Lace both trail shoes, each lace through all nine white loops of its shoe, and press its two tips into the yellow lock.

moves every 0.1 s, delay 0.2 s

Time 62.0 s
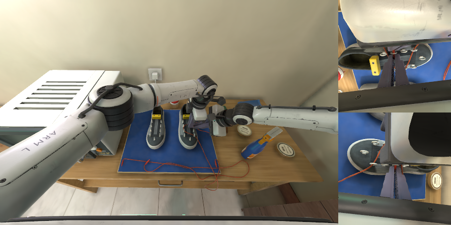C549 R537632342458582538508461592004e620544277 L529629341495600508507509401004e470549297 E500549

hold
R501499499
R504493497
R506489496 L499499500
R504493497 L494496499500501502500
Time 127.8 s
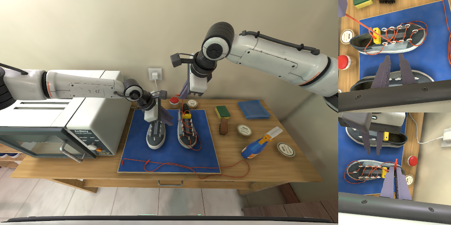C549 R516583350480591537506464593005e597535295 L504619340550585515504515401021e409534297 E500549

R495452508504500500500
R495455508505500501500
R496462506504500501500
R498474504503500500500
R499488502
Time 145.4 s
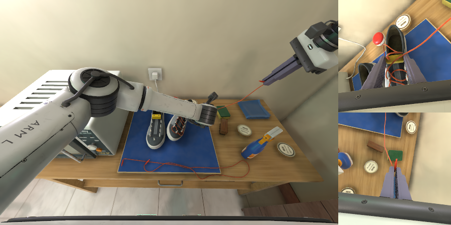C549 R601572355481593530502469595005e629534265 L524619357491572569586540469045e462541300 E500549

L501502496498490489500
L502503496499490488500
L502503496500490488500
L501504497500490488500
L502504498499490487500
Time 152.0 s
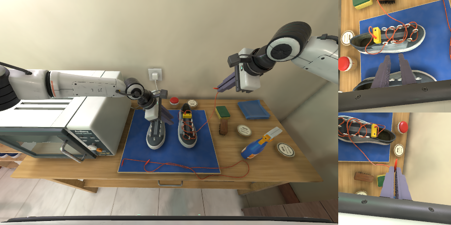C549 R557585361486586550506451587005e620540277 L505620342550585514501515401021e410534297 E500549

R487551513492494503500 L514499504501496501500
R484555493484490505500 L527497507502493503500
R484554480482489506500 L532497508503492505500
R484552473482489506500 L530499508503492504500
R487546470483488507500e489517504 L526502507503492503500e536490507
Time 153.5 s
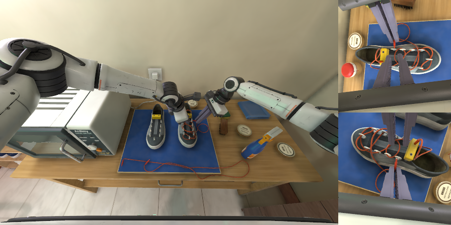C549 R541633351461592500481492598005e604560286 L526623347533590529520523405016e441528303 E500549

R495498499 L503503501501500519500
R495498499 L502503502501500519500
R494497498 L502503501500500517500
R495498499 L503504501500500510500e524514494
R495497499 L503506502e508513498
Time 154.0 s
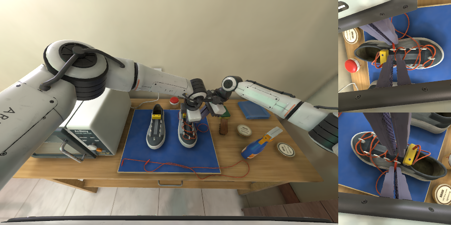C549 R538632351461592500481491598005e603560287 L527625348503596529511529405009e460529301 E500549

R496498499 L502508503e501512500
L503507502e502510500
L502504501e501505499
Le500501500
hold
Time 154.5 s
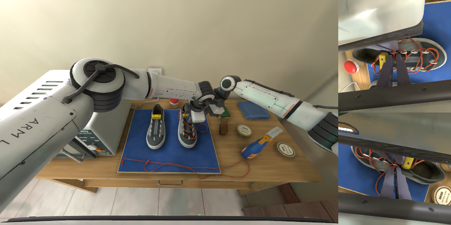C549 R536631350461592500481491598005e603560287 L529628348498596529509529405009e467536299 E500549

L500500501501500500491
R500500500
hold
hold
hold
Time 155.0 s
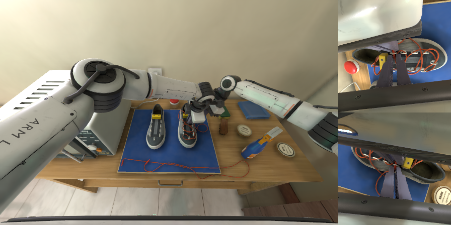C549 R536631350461592500481491598005e603560287 L529628349498595530509530405009e467536299 E500549

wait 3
R500500500500500500510
R500500500500501500506
hold
R500500500500500500500
hold
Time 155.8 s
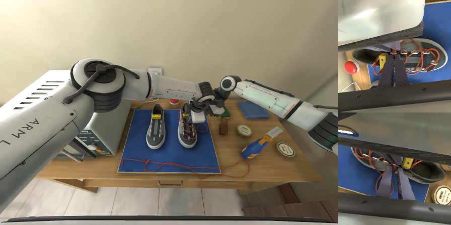C549 R536631350461592501482491598015e603560287 L529628349498595530509530405004e467536299 E500549

hold
R502496500
R505490500
R506485500 L497498500500500501500
R506483500 L491495499500500503500
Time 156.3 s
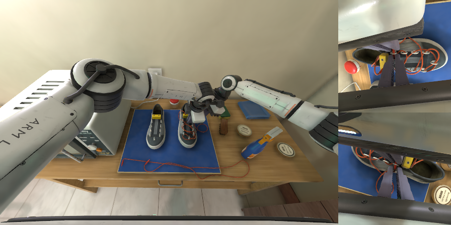C549 R537630350461592501481491598011e603560287 L529628349498595530509530405004e467536299 E500549

R505487500 L487492498500500505500
R502494500 L487492497500500505500
L488493498500499504500
L490495498
L491495498499500501500
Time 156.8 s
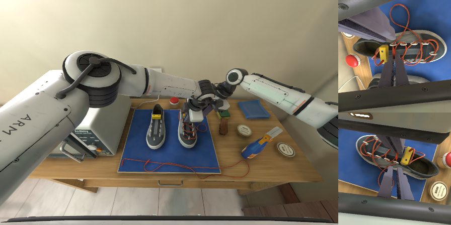C549 R539624350461592501481491598011e605557286 L523625348491595530507531405004e465532300 E500549

L493495498
L495494499
L497492499
L498488500
L499484500
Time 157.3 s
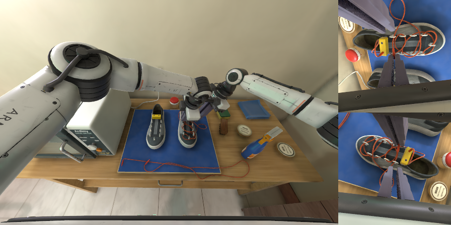C549 R539624350461592501481491598011e605557286 L519621347490595530507530405004e462529301 E500549

L499486500
L499493500
hold
hold
hold
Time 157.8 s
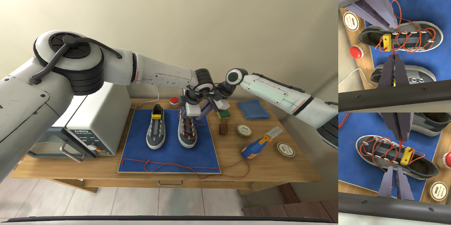C549 R539624350461592501481491598011e605557286 L519616347490595530507530405004e460525301 E500549

hold
hold
hold
hold
hold
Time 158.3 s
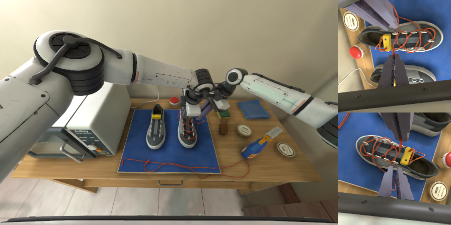C549 R539624350461592501481491598011e605557286 L519616347490595530507530405004e460525301 E500549

hold
hold
hold
hold
hold
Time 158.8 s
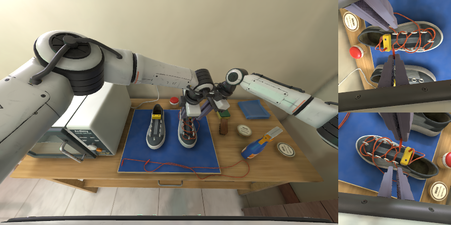C549 R539624350461592501481491598011e605557286 L519616347490595530507530405004e460526301 E500549

hold
R504484500500500500507 L500494504500502493500
R507467500500500501500e508484499 L500488507499505486500
R503460502500501505500e509484498 L499482509497506480500
R498462504500503509500e509490496 L500479509497507478500
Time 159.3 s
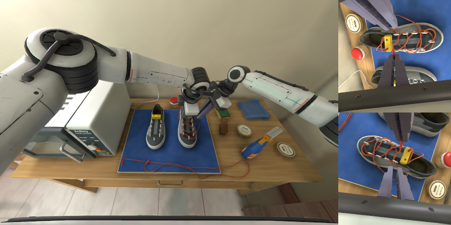C549 R540619350460592501481491598011e606556286 L519614348498595530507530405004e457525301 E500549

R492463505500504514500 L501477509497508477500
R487461506501505519500 L501477507497508477500
R484462506501506520500 L501476506497507477500
R483462506500506519500 L503475505497507477500
R483463505500505516500 L502474506498507477500
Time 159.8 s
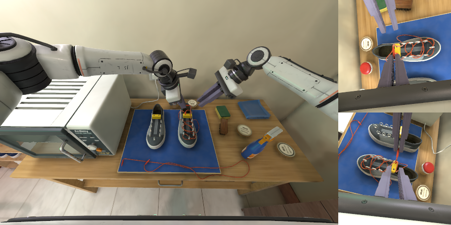C549 R537597353439579506491486599018e612551283 L519602352541589522504522403004e430527302 E500549

R484464504501504512500 L501474505498507477500
R485467502500503509500e501495500 L501474504497508477500
R487472501500502507500e500495501 L501474504498508477500
R490477501500501506500e500496501 L501474505498507478500
R491483501500501505495 L500476504498507480500
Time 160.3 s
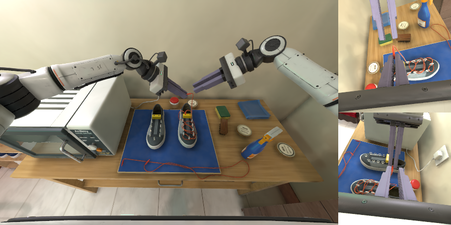C549 R528577355423562511503485599018e613552281 L520588355577563509499516401004e413542298 E500549

R490495501500501503500 L500485502499504488500
R488506501 L501496500500501496500
R490508501
R495505502500500500487
L500500500
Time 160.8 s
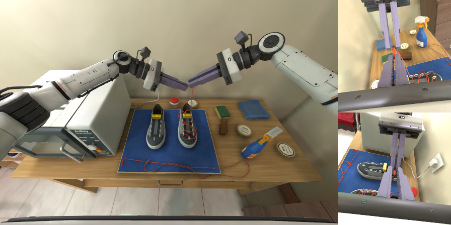C549 R522573355419557513505485599013e612552283 L520579356590543502495515401004e413553296 E500549

hold
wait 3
L501499500500500500510
L501499500500500500508
hold
hold
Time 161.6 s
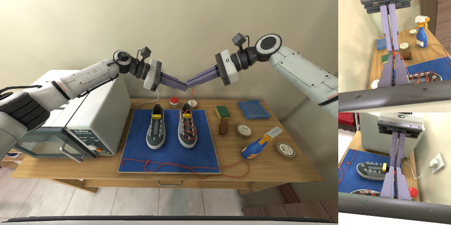C549 R521574356419557513505485599004e611552283 L520579357590543502496515401014e413552296 E500549

L494502500
L485503501
R506504502503494496500 L471502495500500499509
R518513507508483489500 L457502483
R526518511510475485500 L456511473500499504500
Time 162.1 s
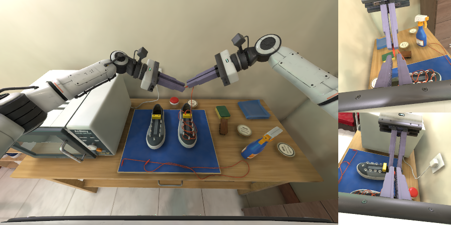C549 R522575356420559511501483599004e610552284 L513580356590543503496515401012e407553294 E500549

R528519512510473483500 L466527469501498510500
R529520511511473482500 L482543469501496515500
R527520510512473483500 L496553472501495519500
R523520508512473483500 L503556474502494520500e500484504
R518521506511473482500 L504556475502494521500
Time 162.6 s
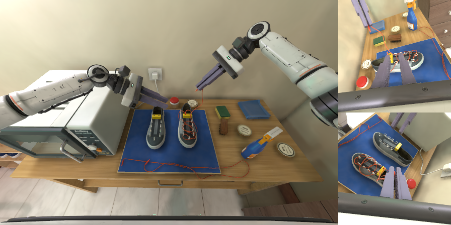C549 R536584361438578491453473584005e597545295 L499594342581558508499516401021e392552283 E500549

R509522502511473482500 L503542481501495516500
R499525497512473482500 L501519492
R489526492512473483500e497502501 L500504499500499502500
R479527486511473484500e498504500
R476528483510476485500e496507501
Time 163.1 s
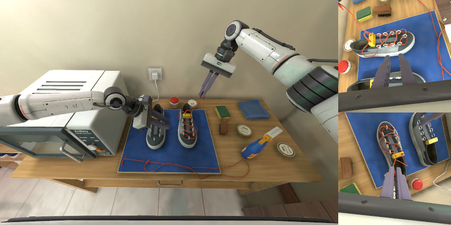C549 R539598361478597487408484536005e582540301 L500615332563576516502518402021e394546286 E500549

R478531483508481488500e496510500
R485529485505487493500
R493525488502494497500
R498517493 L500500500
hold
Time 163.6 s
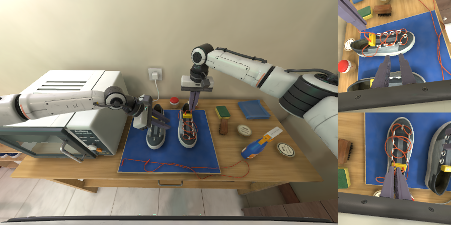C549 R530613354500600497400500505005e581544301 L501615332563576516502518402021e394546287 E500549

hold
hold
R500500500
hold
hold
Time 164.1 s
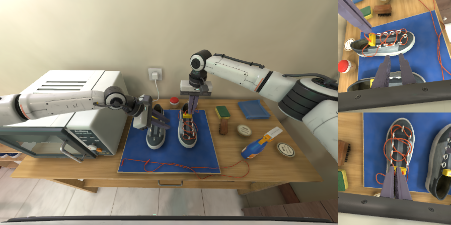C549 R530616353500600497400500505005e581546300 L500615332563576516502518402021e394546287 E500549

hold
hold
R500503500504500500500
R500506500507500501500
R501507500505500501500
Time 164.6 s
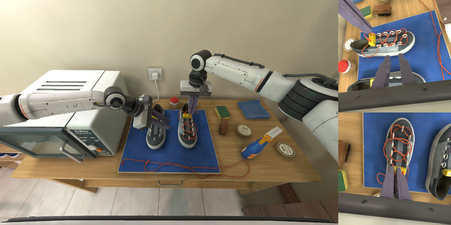C549 R530616353500600498400500505005e581546300 L500615332563576516502518402021e394546287 E500549

R500507500
R500507500
R500507500
R500509500
R500511499
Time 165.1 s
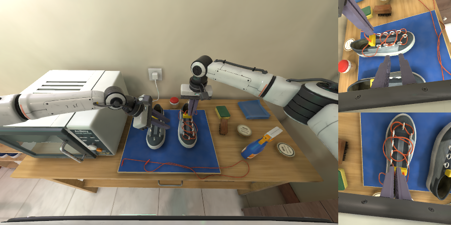C549 R530619353499600504400499505005e585548299 L500615332563576516502518402021e394546287 E500549

hold
R500507499
hold
hold
hold
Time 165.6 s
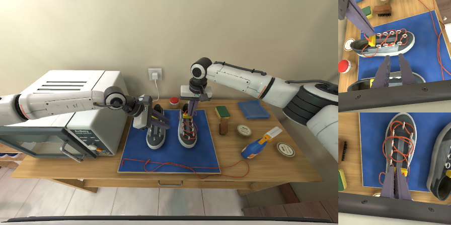C549 R530620353499600504400499505005e585549299 L500615332563576516502519402021e394546287 E500549

hold
hold
R500505499
R500502499
R500500499
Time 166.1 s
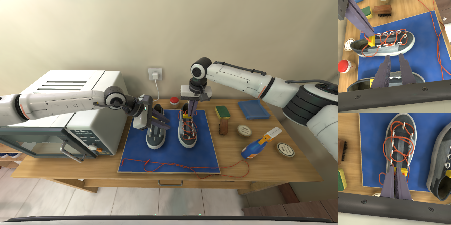C549 R530620353499600504400499505005e585549299 L500615332563576516502518402021e394546287 E500549

R500498499
R500497499
hold
hold
hold
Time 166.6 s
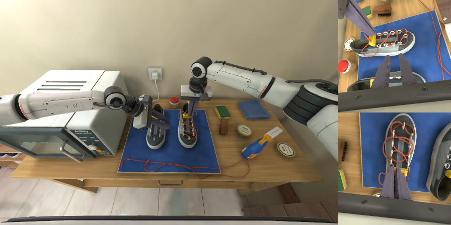C549 R530620352499600503400499505005e585548299 L500615332563576516502518402021e394546287 E500549

hold
hold
R499497500
hold
hold
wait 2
